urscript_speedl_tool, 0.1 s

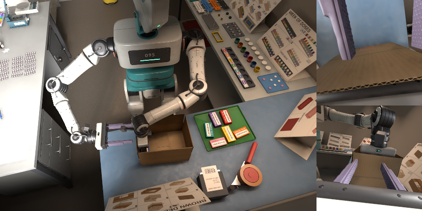R -156 925 428, 100 1 9, 9 1 -100, 76. L -89 1032 407, 0 100 0, -10 0 99, 87. Base. Camera 1086, -1 84 54, 100 1 0

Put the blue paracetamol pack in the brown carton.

speedl(in_tool([0.000, 0.000, 0.000, 0.00, 0.00, 0.00]), a=5) # right
rq_move(104) # right
speedl(in_tool([-0.002, -0.001, 0.031, 0.00, 0.00, 0.00]), a=5) # left
rq_move(86) # left
set_base([0.000, 0.000, 0.00])
